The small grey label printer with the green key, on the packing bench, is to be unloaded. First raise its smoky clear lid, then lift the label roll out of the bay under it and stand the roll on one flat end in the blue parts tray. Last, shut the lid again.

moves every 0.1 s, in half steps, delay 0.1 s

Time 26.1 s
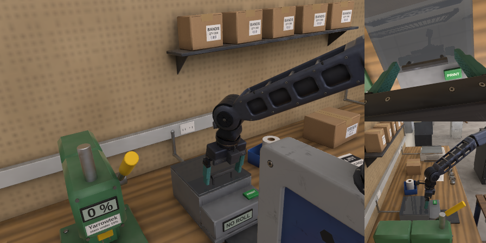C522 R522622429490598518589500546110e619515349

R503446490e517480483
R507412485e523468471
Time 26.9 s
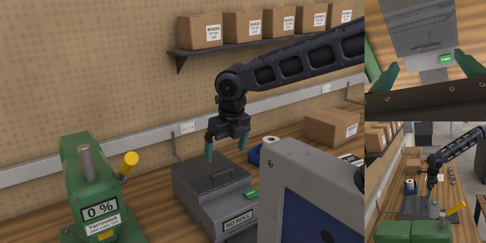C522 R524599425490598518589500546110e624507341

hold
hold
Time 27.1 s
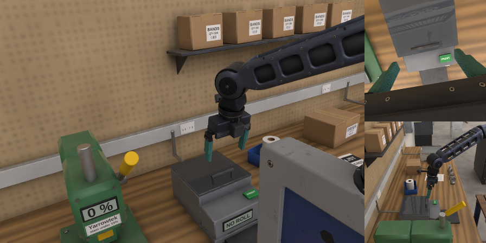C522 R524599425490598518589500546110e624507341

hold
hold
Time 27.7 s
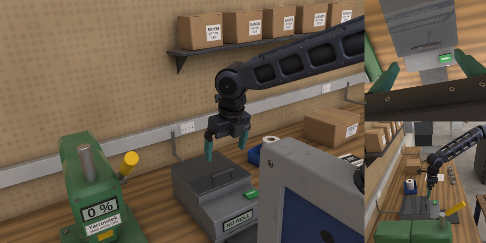C522 R524599425490598518589500546110e624507341

done
